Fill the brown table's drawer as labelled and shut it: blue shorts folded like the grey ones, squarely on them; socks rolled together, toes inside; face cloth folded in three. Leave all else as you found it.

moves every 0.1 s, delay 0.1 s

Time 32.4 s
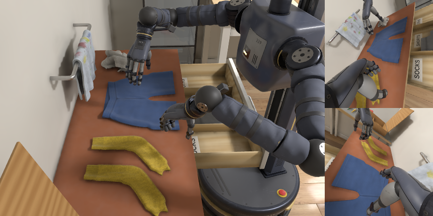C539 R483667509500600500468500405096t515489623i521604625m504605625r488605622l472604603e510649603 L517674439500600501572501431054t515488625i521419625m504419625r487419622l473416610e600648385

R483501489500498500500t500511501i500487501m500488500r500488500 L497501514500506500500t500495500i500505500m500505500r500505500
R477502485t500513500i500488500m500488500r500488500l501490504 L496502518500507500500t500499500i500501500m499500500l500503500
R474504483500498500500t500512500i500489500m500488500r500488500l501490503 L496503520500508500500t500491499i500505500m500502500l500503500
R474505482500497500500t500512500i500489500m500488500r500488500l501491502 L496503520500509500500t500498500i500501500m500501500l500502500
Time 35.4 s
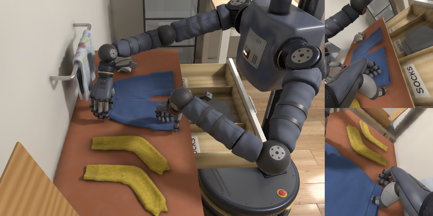C539 R450693484500600501481501402046t515516624i521577626m504577625r488578622l473580609e505652565 L512693467500600500533500406042t515481624i521425625m504425625r487424622l473422609e579662398

R500502501
R500500500 L500500500
hold
hold
R500501500 L501501500
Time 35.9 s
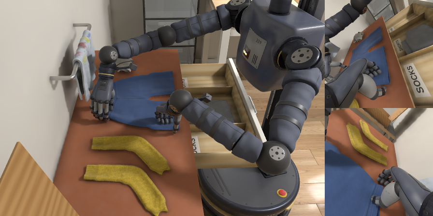C539 R450695484499600500481500402046t515516624i521577626m504577625r488578622l473580609e505653565 L511695467500600500533500406042t515481624i521425625m504425625r487424622l473422609e579662398

R500502500 L500503500
R500503500 L500503500
R500503500 L500503500
R500503500 L500504500
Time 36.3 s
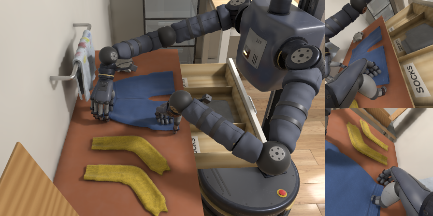C539 R450695484499600500481500402046t515516624i521577626m504577625r488578622l473580609e505654565 L512696467500600500533500406042t515481624i521425625m504425625r487424622l473422609e580663398

R500504500 L500505500
hold
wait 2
R500504500 Li500498500
hold
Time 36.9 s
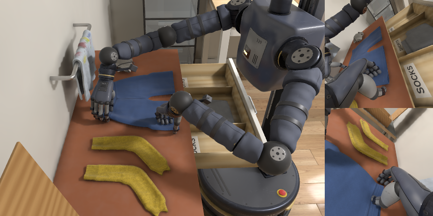C539 R450696484499600500481500402046t514516624i521577626m504577625r488578622l473580609e505654565 L512696467499600501533501406041t515481624i521426625m504425625r487424622l473422609e580663398

Rt501500500
Li501498501m500498501
Rt502501500
Rt501504500i500495500m500496500r500496500l500497500 Lt500496500i500502501m500503501r500505500l500503500
Rt501505500m500495500r500495500l500496500 Li500504500m500504500r500506500l500504500
Ri500494500m500495500r500495500l500496500 Lt500496500i500505500m500505500r500506500
Rt501505500i500494500m500495500r500495500l500496500 Lt500496500i500506500m500505500r500506500l500504500
Ri500494500m500495500r500495500l500496500 Lm500505500r500506500l500504500
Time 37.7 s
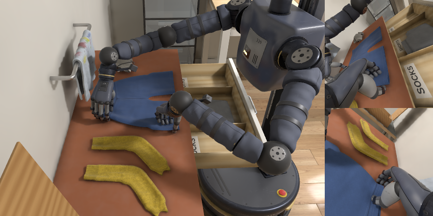C539 R450696484499600500481500402040t514517624i521572626m504573625r488573622l473576609e506654565 L511696467499600501533501406035t515478624i521428625m504428625r487429622l472425609e580663398

Rt501505500i500494500m500495500r500495500l500496500 Lt500497500i500505500m500505500r500506500l500504500
R499504500t501505500i500494500m500495500r500495500l500495500 Lt500496500i500506500m500505500r500506500l500505500
Rt501505500i500494500m500495500r500495500l500495500 Li500506500m500506500r500506500l500505500
Rt500506500i500494500m500495500r500495500l500495500 Lt500496500i500506500m500506500r500506500l500505500
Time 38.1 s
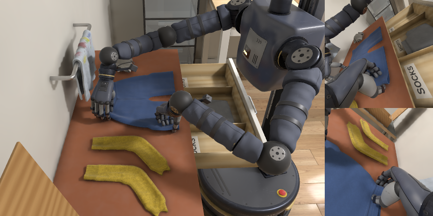C539 R450696484499600500481500402032t515519624i521565626m504567625r488568622l472572609e506654565 L511696467499600501533501406028t515475624i521432626m504432626r487436622l472430610e580663398

Rt500506500i500494500m500495500r500495500l500495500 Lt500496500i500503499m500506499r500506500l500506500
Rt500507500i500493500m500495500r500495500l500495500 Lt500496500m500506500r500506500l500506500
Rt500507500i500493500m500495500r500495500l500494500 Lt500496500m500505500r500506499l500506500
Rt500502500i500493500m500494500r500494500l500494500 Lt500496500i500501500m500505500r500506499l500506500
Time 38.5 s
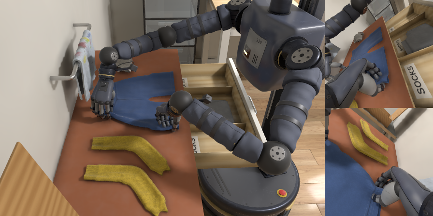C539 R450695484499600500481500402024t515521625i521559626m504561626r488561622l472565609e505654565 L511696467499600501533501406019t515470624i521434626m504439625r487444622l472437610e580663398

Ri500492499m500494500r500494500l500494500 Lt500495500m500506500r500506500l500506500
Rt500501499i500491498m500494500r500494500l500494500 Lt500495500m500500499r500505500l500506500
Rm500494499r500494500l500494500 L501506498t500495500r500504500l501506500
Rm500494500r500494500l500494500 Lt500495500m500499500l501506500
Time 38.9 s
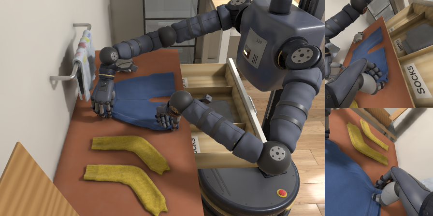C539 R450695484499600500481500402016t515522625i521551626m504555626r488554622l472558609e505654565 L511696467499600501533501406012t515465624i521435625m504442626r487451622l472444610e580663398

Rm500494500r500494500l501494500 Lt500495500l501505499
Rt500504500i500501500m500497500l501495500 L500505499t500495500m500499500
Rt501520496i499493497m500496497 Lt500495500
Rt503535489i498484493m501493495 Lt500494500
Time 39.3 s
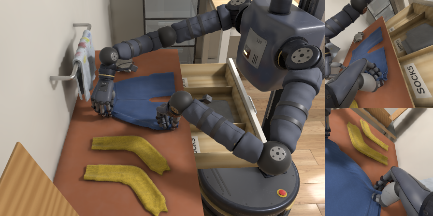C539 R450696484499600500481500402011t515522624i521547625m504549626r488548622l472551610e505654565 L511696467499600501533501406008t515461625i521435625m504441625r487452622l473451609e580663398

Rt505545480i497478488m501490493 Lt500494499
R499504500m501490494 Li500501500r500494500l499496501
Rm501489494 Lt502483493i500509498m500504499r500490500l500490500
Rt505540480m501488494 Lt504470484i500517495m501509497
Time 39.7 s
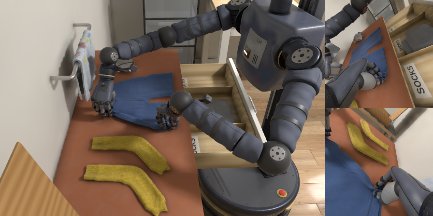C539 R450696484499600500481500402001t515531623i521546624m504548624r488547622l473549610e506654565 L511696467499600501533501406004t515456625i521435625m504439625r487450622l472449609e580663398

R499505500 Lt505463476i499522491m501512495
Rt505540480
Rt505541480
Lt505467478
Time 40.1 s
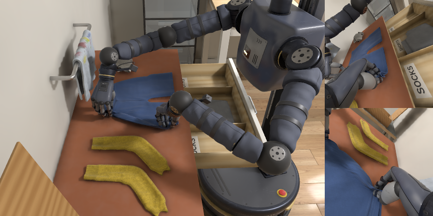C539 R450696484499600500481500402001t515531623i521547624m504548625r488547622l473549610e506654565 L511696467499600501533501406000t516451623i519436625m504440625r487443622l473441609e580663398

Li501522492
Rm501487493
hold
hold
R499504500 L501505499
hold
hold
R499505500
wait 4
R499504500 L501506499
hold
hold
R499502500499500499500 L501501499
R499498501498500499500 L501495500498500499500
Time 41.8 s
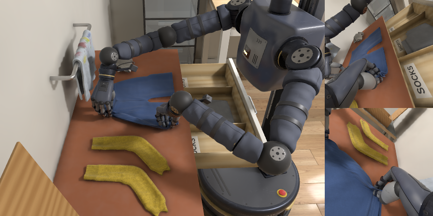C539 R450696484499600500481499402001t515532624i521547625m505548626r488547622l473549610e506654565 L511696467499600501533501406000t516451623i520436625m504440625r487443622l473441609e580663398

R499492503496500500500 L500485503497500499500
R499486505494500500500 L499475507496500499500
R499482507494500500500 L500471510496500499500
R500483508494500500500 L500472513496500499500
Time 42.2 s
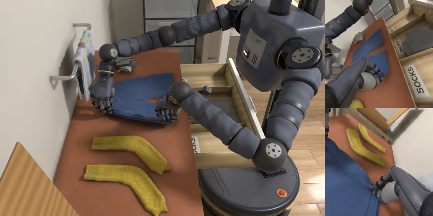C539 R450691485500600493481493402001t515532624i521548625m505548626r488547622l473549610e505655568 L511688468501600496533496406000t517450622i520435625m504440625r487443622l473441609e576660399

R500484510493500500500 L500473516496500500500
R500485512493500499500 L499475520496501500500
R499486514494500499500 L499477523497500500500
R499487515494500500500 L500479524497500500500
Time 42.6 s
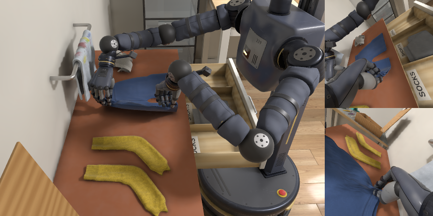C539 R450684490501598482481483403001t515533624i521548625m505548626r488547622l473549610e506656576 L511676477501599490533490406000t517450622i520435625m504441625r487443622l473441609e565654404

R500489515494500500500 L500481526497500500500
R500490516494500500500 L500483527497500500500
R500492517494500500500 L500486529497500500500
R500493518494500500500 L500489530497500500500
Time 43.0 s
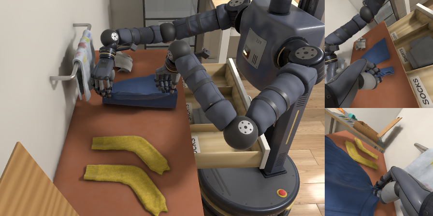C539 R449679495501597474481475405000t515533624i521548625m505549626r488547622l473549610e507657582 L511669487501599486533486407000t517450622i520435625m504441625r487443622l473441609e557650410

R500494518494500500500 L500491530497500500500
R500494518494500500500 L499492530497500500500
R500496518495500499500 L499494531497500500500
R500498519495500499500 L500495532497500500500
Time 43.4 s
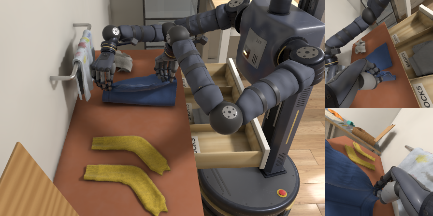C539 R449677504501594465481466408000t515533624i521548625m505549626r488547622l473549610e510660591 L510665502502598480532481407000t517450622i520435625m504441625r487443622l473441609e546644423

R501499519495500500500e507504517 L500498532497500500500
R500500519494500500500 L500501532498500501500
R500502518494500500500 L501503532498500501500
R500503518495500500500 L500504531497500500500
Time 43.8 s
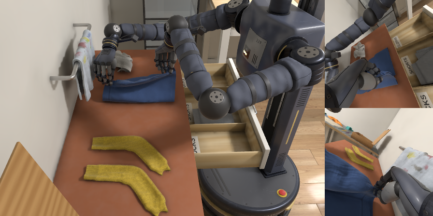C539 R449676511501591458481459411000t515533624i521548625m505549627r488547622l473549610e512662596 L510664514501597477533478408000t517450622i520435625m504441625r487443622l473441609e541642432

R500503518495500500500 L500505531497500500500t504468479
R500503518494500500500 L500507531497500500500e491491529
R500505518494500500500 L500510531497500500500e493485523
R500507518494500500500 L500513529497500500500e494478521
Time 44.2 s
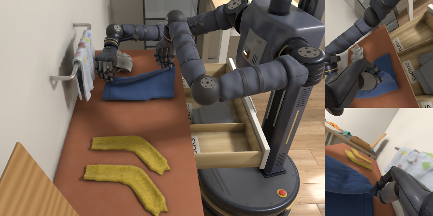C539 R449678520501586450481451415000t515533624i521548625m505549627r488547622l473549610e517666602 L510668529502596471533472410000t517450622i520435625m504441625r487443622l473441609e535637448

R500509516494500500500 L501515528497500500500e495476522
R500510515494500499500 L500517526497500501500e496481524
R500511515494500500500e503507502 L500520524497500501500e498498525
R500513514493500500500e509507504 L500522523497500500500
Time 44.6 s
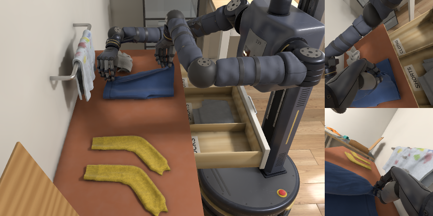C539 R449681526501582443480444419000t515533624i521549625m505549627r488547622l473549610e520670604 L509674539501594467533468411000t517450622i520435625m504441625r487443622l473441609e534630455

R500514511493500500500e508509501 L501525519497500500500
R500516509493500500500 L501527515497500500500
R500516506493500500500 L500527512497500500500
R500515505494500500500 L500526509497500500500
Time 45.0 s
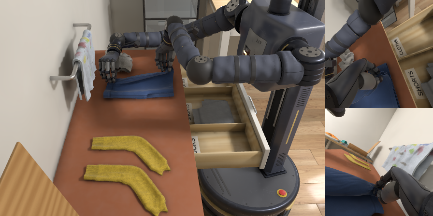C539 R449688530501575434480436426000t516534623i521549625m505549627r488547622l473549610e523674605 L509685547502592462533463413000t517450622i520435625m504441625r487443622l473441609e533634466

R500511503495500500500i497476487 L501521505
R501508501497500500500 L501513502499501501500
L500506500
R500501499 L500502500500500500500
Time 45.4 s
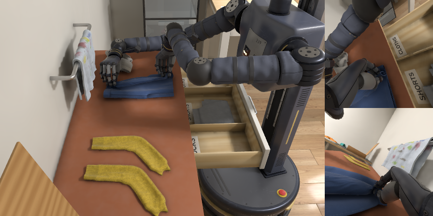C539 R449692531501571430480431430000t516534623i521549625m505549627r488547622l473549610e525677603 L509693549501591459532461414000t517450622i520435625m504441625r487443622l473441609e534638470

hold
hold
R500499499501500500500t505538481i497477487 L501499499m500510496
R500497499503500500500t503529488i498486493m500494495r499506500l498505500 L501498498501500500500t502480488i500516494m500505497r500497500l499497501
R500497498504500500500t500508498i500505499m499509498r499513500l497515501 L500497497502500500500t499505499i501505499m500496500r500492500l499491501
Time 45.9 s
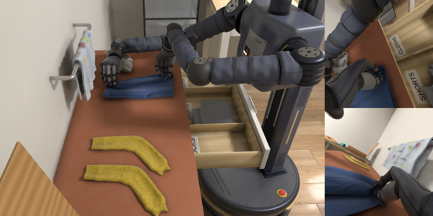C539 R449692531502572430480432429000t516534623i521549625m505549627r488547622l473549610e525677603 L510693549501591459532461414000t517450622i520435625m504441625r487442622l473441609e534638470

R500496498504500500500t499491501i499517501m499514499r499520500l499521500 L500497497503500500500t498523502i501497500m500490501r501491500l500491500
R500497498504500500500t499488501i500519500m500517499r500515500l501516500 L500496498503500500500t498526502i501495500m500489501r500490500l501492500
R500497498504500500500t499485501i498519499m500515499r501509499l501508499 L500496498502500501500t498525502i500493501r500494500l501494500
R500497498504500500500t500493500i499508499m500508499r501505500l501504499 L500497497502500501500t499510500m500497500l500496500
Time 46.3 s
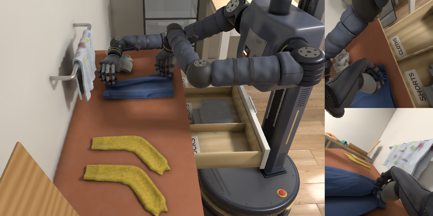C539 R449691530502576435480437425023t515527624i522566626m504565626r487566622l472569610e524675604 L510692548501593463532465412024t515471624i521433625m504432625r488432622l473431609e534638467

R500496499503500500500t500499500i499501500m500502500 L500497497502500500500t500502500i500499500
Rl501502500 Lt500498500
R501500500501500500500r500501500
hold
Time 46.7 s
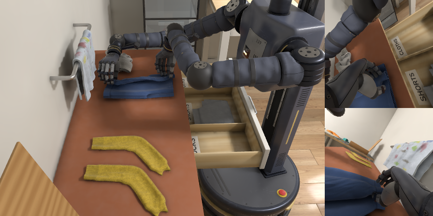C539 R449690530502578438481439423031t515524624i521570625m504570625r488569622l472572609e523674605 L509691547501594465532467411031t515477624i521431625m504430625r487430622l472428609e534639465

R500500500
hold
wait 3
R500500499502500500500 L500500500502500500500
R500500499504499500500 L500500501
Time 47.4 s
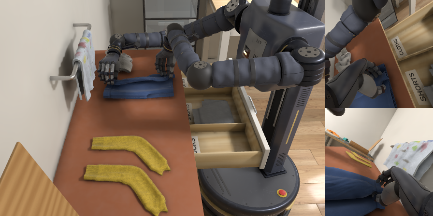C539 R449690530502579438480440423030t515524624i521569625m504570625r487570622l472572609e523674605 L509691547501594465532467411031t515476624i521431625m504430625r487430622l472428609e534639465

R501500501507499500500 L500501502504499500500
R501501503510500501500 L500501504505499500500
R500501504511501501500 L500501505506500500500
R500500505512500500500 L500501507506500500500
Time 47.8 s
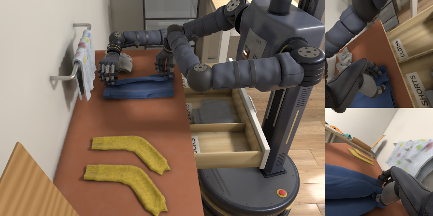C539 R449690531501585447481448417030t515524624i521569625m504570625r487570622l472572609e522671606 L509691548501595470533471410031t515476624i521431625m504430625r487430622l472428609e534640463

R500500506512500500500 L500501508506500501500
R501500507512500500500 L500500509507500501500
R501500508511500500500 L500500511507499500500
R501500509511501500500 L499501512506498500500e501504502
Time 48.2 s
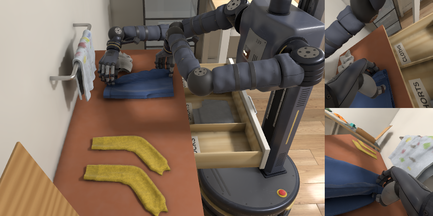C539 R449691534501593463481463409030t515524624i521569625m504570625r487570622l472572609e520667608 L509692552500598480533481408031t515476624i521431625m504430625r487430622l472428609e535643462

R500501513510502500500 L499501516505497500500e500500508
R500500517508502500500 L500500520505497500500e501503511
R501500520508502500500 L501500523505497501500
R501500520509502499500 L500500522505496501500
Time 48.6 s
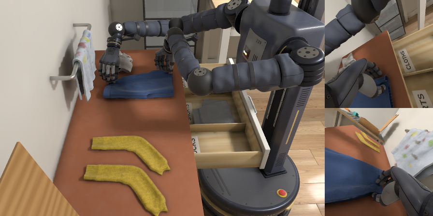C539 R449691541500598478479478405030t515524624i521569625m504570625r487570622l472572609e520662612 L509692561501599489537489408031t515476624i521431625m504430625r487430622l472428609e535645467

R500500517508503499500 L500500519505496501500
R500499514508503500500e500490508 L500499514506496501500
R501497508507504500500 L501498509504496500500
R501494504505505500500 L500496505503496500500
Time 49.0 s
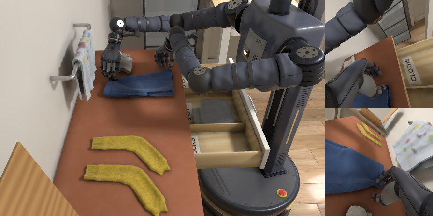C539 R449692548500599489475489404030t515524624i521569625m504570625r487570622l472572609e520659614 L509692568500600495542496409031t515476624i521431625m504430625r487430622l472428609e536647470

R502488502504505500500 L500491503502495500500
R504483502504505499500 L500487501502495500500
R505479501504506499500 L500484501501496501500e497484498
R504478500503506500500 L500484500501496501500e496478497
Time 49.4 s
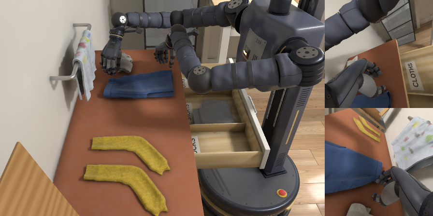C539 R450687550500600496468496405030t515524624i521569625m504570625r487570622l472572609e520656617 L509688570500600499548499412031t515476624i521431625m504430625r487430622l472428609e535646471

R503482500502504500500 L501486500501497500500e497483498
R503488500502502500500 L500491500e499493498
R501494499501501500500 Le500498500
L500499500
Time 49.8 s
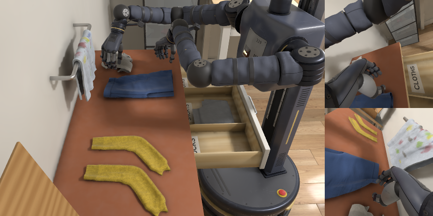C539 R451679550500600500462500408030t515524624i521569625m504570625r487570622l472572609e520652618 L509683570500600500552500415031t515476624i521431625m504430625r487430622l472428609e534640470

hold
hold
R500500499500501500500t500495500i500505500m500504500r500505500l500505500 L501498493
R500500497500504500500t500488500i500512500m500512500r500512500l500512500 L502496485
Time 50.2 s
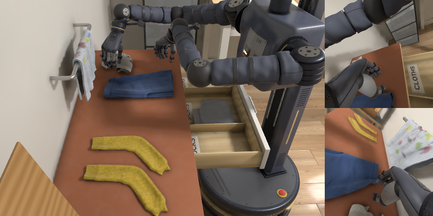C539 R451679550500600500461500408030t515524624i521569625m504570625r487570622l472572609e520652618 L509682570500600500552500415031t515476624i521431625m504430625r487430622l472428609e534640469

R500500493500507500500m500511500 L503492472e497487472
R500500491500509500500 L505489462e498478460
R500500489500511500500 L505488455e502485454
R500500490500512500500r500501500 L505488453e505491455
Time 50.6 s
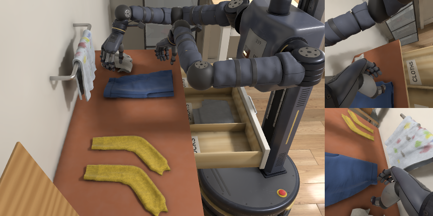C539 R451679547500600500451500413053t515513624i521581625m504581625r487581622l472584609e519652618 L510679557499600500552501415031t515476624i521431625m504430625r487430622l472428609e534634453

R500501490500511500500 L505489453
R499501490500511500500 L505488454
R499500491500512500500 L504489453
R500500491500512500500 L504490453
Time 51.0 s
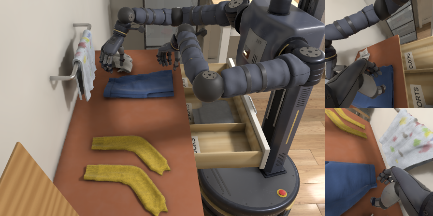C539 R451679543500600500438500421054t515512624i521581625m504581625r487582622l472584609e519653617 L513674539499600501552501415031t515476624i521431625m504430625r487430622l472428609e537632438

R500500491500512500500 L504491453e519504459
R500501491500511500500 L503493453e522503459
R499501492500511500500 L502495453e524503462
R499501493500512500500 L501495454e526501463
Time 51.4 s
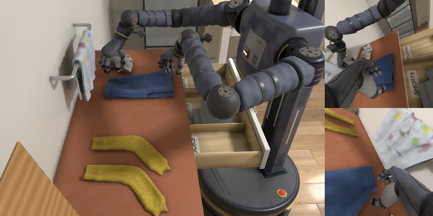C539 R451680540500600500425500434054t515512624i521581625m504581625r487582622l472584609e518654615 L514671518500600500552501415031t515476624i521431625m504430625r487430622l472428609e546633420

R500501493500512500500 L502497454e528500465
R500502493501511500500 L501498453e531502466
R499501494501510501500 L500499453500499500500e533501468
R499502494500509500500 L500501453500498499500
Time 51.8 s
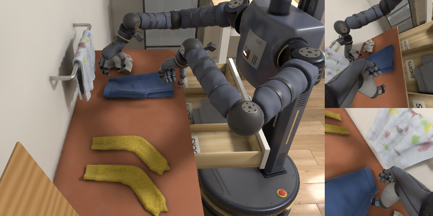C539 R450680536500600500414500449054t515512624i521581625m504581625r487582622l472584609e516655611 L515669495499600501552501415031t515476624i521431625m504430625r487430622l472428609e563634401

R499503494500509500500 L500500453
R498502494500509500500 L500500453499499500500
R498503494500509500500 L500500453499498500500
R497503495500509500500 L500500453500498500500
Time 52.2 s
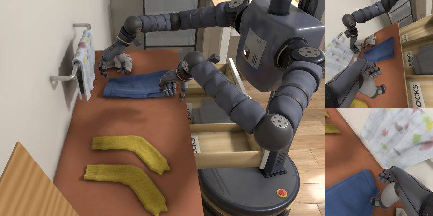C539 R450681534500600500408500460054t515512624i521581625m504581625r487582622l472584609e515656608 L516669477500600500554501416031t515476624i521431625m504430625r487430622l472428609e574635393

R497504496500509500500 L499500452
R497505495500509500500 L499500452500499500500e531498487
R497505495500510500500 L499501453499498499500e528495489
R497505495500510500500 L499500453
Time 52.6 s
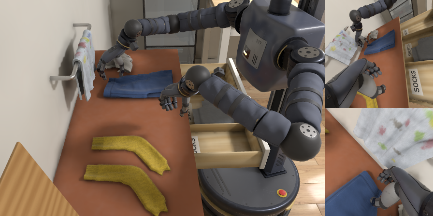C539 R449683532500600500404500473054t515512624i521581625m504581625r487582622l472584609e513657605 L516669456500600501556501417031t515476624i521431625m504430625r487430622l472428609e589635386

R496505497500509500500 L498500452500498500500
R496505497500509500500 L498500452
R496505497501509500500 L498500454500499500500
R497505497501508500500 L498500458499499500500
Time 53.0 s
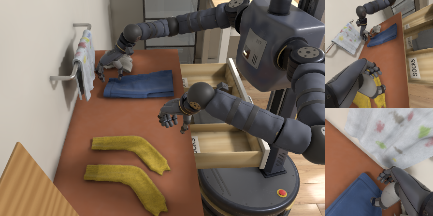C539 R447686530500600500401500490054t515512624i521581625m504581625r487582622l472584609e512659599 L515669433500600501558501419031t515476624i521431625m504430625r487430622l472428609e600634383

R497504498500506500500 L498500468499499500500
R498502499500504500500 L499500480
L499500491500499500500
R500500500
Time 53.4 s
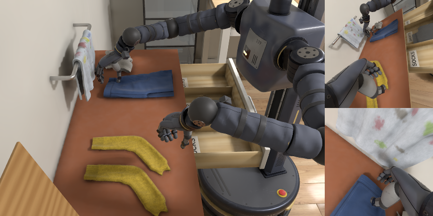C539 R446687529501600500400501498054t515512624i521581625m504581625r487582622l472584609e511659597 L515669420500600500559501419031t515476624i521431625m504430625r487430622l472428609e603634383

hold
hold
hold
R500505500
R499510500e502501503
